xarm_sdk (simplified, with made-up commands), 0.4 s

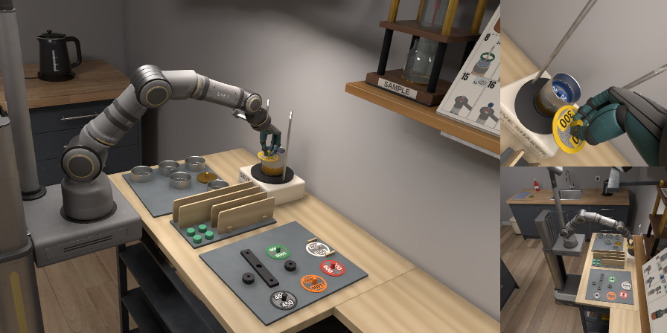R 629 -59 1034, 0 -1 -100, 100 0 0, 4, tips 13 30 104, 20 48 105, 5 45 106. Base. Camera -255 -1155 1663, 54 72 -44, 82 -56 8
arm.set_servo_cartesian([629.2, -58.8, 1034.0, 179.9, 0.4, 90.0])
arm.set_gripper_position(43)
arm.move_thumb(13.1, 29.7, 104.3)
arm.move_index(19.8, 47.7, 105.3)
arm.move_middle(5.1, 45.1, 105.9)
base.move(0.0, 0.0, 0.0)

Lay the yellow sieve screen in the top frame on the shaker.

arm.set_servo_cartesian([691.2, -8.9, 1041.2, 180.0, 0.3, 89.5])
arm.set_gripper_position(0)
arm.move_thumb(13.0, 38.2, 101.6)
arm.move_index(19.0, 43.3, 103.7)
arm.move_middle(5.0, 41.0, 104.5)
base.move(0.1, 0.0, 0.0)
